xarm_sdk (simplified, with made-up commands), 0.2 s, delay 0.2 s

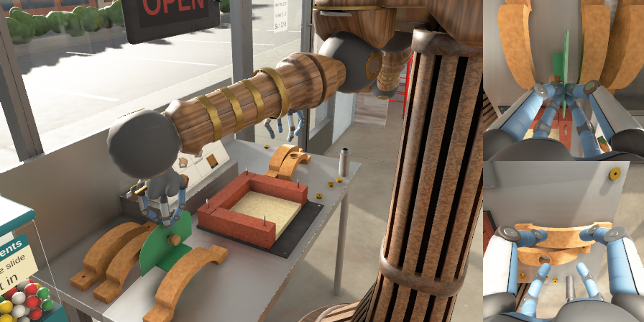R 524 -422 159, 0 0 -100, -71 -71 0, 91, tips 0 -55 178, 56 0 179, 0 55 179, -55 0 178. L 554 347 153, 0 0 -100, 71 71 0, 3, tips 0 13 177, 10 0 179, 0 -10 179, -11 1 178. Base. Camera -125 1025 787, 47 -77 -43, -86 -50 -4
right.set_servo_cartesian([524.3, -422.0, 159.0, 180.0, 0.1, -45.0])
right.set_gripper_position(395)
right.move_thumb(0.0, -55.4, 178.4)
right.move_index(55.5, 0.0, 178.6)
right.move_middle(0.5, 55.0, 178.8)
right.move_ring(-55.1, -0.3, 178.3)
left.set_servo_cartesian([553.5, 347.2, 152.8, -180.0, -0.1, 134.9])
left.set_gripper_position(14)
left.move_thumb(0.0, 12.7, 177.2)
left.move_index(9.6, -0.2, 178.8)
left.move_middle(0.2, -10.1, 178.8)
left.move_ring(-10.9, 1.3, 178.0)
base.move(0.0, 0.0, 0.0)

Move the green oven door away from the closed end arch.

right.set_servo_cartesian([523.9, -422.1, 159.2, 180.0, 0.1, -45.0])
right.set_gripper_position(394)
right.move_thumb(0.0, -55.3, 178.4)
right.move_index(55.4, 0.6, 178.5)
right.move_middle(1.0, 55.1, 178.6)
right.move_ring(-55.0, -0.9, 178.2)
left.set_servo_cartesian([552.9, 347.7, 152.2, -178.3, -0.9, 135.4])
left.set_gripper_position(0)
left.move_thumb(2.0, -6.3, 165.2)
left.move_index(-32.4, 3.8, 141.8)
left.move_middle(3.0, 29.0, 145.8)
left.move_ring(19.2, -14.6, 155.0)
